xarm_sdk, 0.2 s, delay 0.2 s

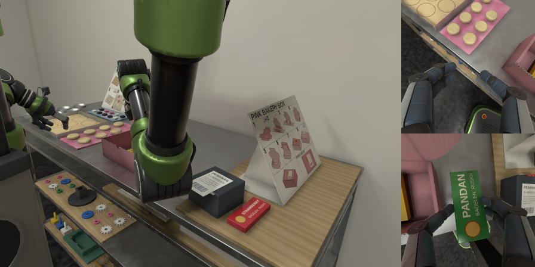R 461 84 141, 23 -38 -89, -30 -90 31, 48, tips 0 -33 145, 12 29 146, -12 36 147. L 405 483 141, 58 21 -79, 34 -94 0, 44, tips 0 31 145, 12 -30 146, -12 -29 146. Base. Camera -202 -368 463, 85 38 -35, 41 -91 2
right.set_servo_cartesian([461.4, 84.1, 141.1, 161.0, -18.9, -11.9])
right.set_gripper_position(323)
right.move_thumb(0.0, -32.5, 144.5)
right.move_index(11.5, 29.2, 146.4)
right.move_middle(-11.5, 35.7, 146.8)
left.set_servo_cartesian([405.0, 483.1, 140.9, 179.7, -37.9, 19.9])
left.set_gripper_position(294)
left.move_thumb(0.0, 31.1, 145.3)
left.move_index(11.5, -29.8, 146.5)
left.move_middle(-11.5, -29.4, 146.2)
base.move(0.0, 0.0, 0.0)

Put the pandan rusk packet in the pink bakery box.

right.set_servo_cartesian([515.2, 218.5, 136.0, 171.4, -28.1, -15.2])
right.set_gripper_position(223)
right.move_thumb(0.0, -22.9, 142.7)
right.move_index(11.5, 22.0, 144.9)
right.move_middle(-11.5, 26.1, 145.5)
left.set_servo_cartesian([405.1, 482.8, 141.0, 179.8, -37.9, 19.9])
left.set_gripper_position(299)
left.move_thumb(0.0, 31.7, 145.2)
left.move_index(11.5, -30.2, 146.5)
left.move_middle(-11.5, -29.8, 146.3)
base.move(0.1, 0.1, 0.0)
